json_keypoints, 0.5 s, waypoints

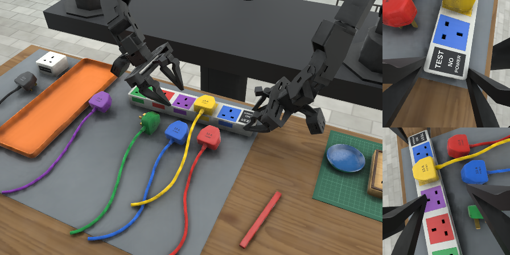R 411 20 844, 1 60 -80, 100 -2 0, 63. L 366 210 793, 2 -59 -81, -100 -3 0, 60. Camera 997 360 1384, -64 -32 -70, -43 90 -2
{"right": {"points": [409.9, -51.5, 940.6, 369.5, 21.1, 844.6, 452.6, 19.3, 844.2]}, "left": {"points": [363.5, 281.0, 889.7, 326.5, 208.7, 792.9, 406.0, 211.4, 793.2]}}

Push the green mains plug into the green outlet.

{"right": {"points": [455.6, -101.9, 945.1, 420.2, -36.0, 842.4, 502.9, -44.1, 842.3]}, "left": {"points": [363.1, 281.3, 890.4, 331.1, 208.6, 794.1, 400.4, 211.1, 794.2]}}
